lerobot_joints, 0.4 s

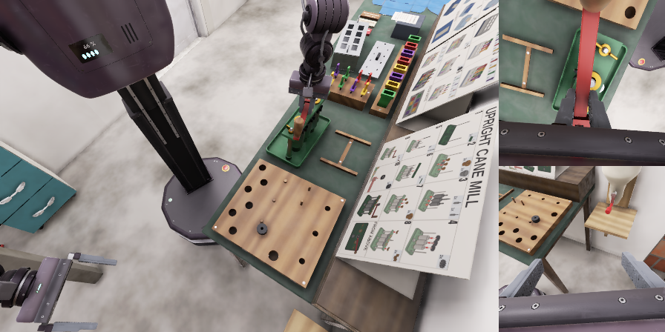R joints 49 86 -88 106 -10 23 55, 462 -283 213, 47 67 -57, 82 -57 0, 110. L joints 26 100 -56 123 -60 -8 62, 290 413 191, 0 0 -100, -79 -62 0, 18. Torso joints 832. Base. Camera 680 18 766, -47 20 -86, 53 84 -9
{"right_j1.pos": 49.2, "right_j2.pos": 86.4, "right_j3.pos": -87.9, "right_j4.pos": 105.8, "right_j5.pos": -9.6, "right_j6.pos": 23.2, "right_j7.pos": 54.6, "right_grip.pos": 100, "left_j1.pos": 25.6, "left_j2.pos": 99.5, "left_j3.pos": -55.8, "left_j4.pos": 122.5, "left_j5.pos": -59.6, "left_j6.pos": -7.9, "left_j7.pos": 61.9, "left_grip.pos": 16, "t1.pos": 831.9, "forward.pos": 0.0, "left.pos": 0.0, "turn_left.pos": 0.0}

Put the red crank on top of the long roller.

{"right_j1.pos": 49.2, "right_j2.pos": 86.4, "right_j3.pos": -87.9, "right_j4.pos": 105.7, "right_j5.pos": -9.6, "right_j6.pos": 23.2, "right_j7.pos": 54.6, "right_grip.pos": 100, "left_j1.pos": 24.8, "left_j2.pos": 98.6, "left_j3.pos": -56.5, "left_j4.pos": 121.6, "left_j5.pos": -58.3, "left_j6.pos": -8.8, "left_j7.pos": 61.2, "left_grip.pos": 7, "t1.pos": 831.9, "forward.pos": 0.1, "left.pos": 0.1, "turn_left.pos": 0.0}
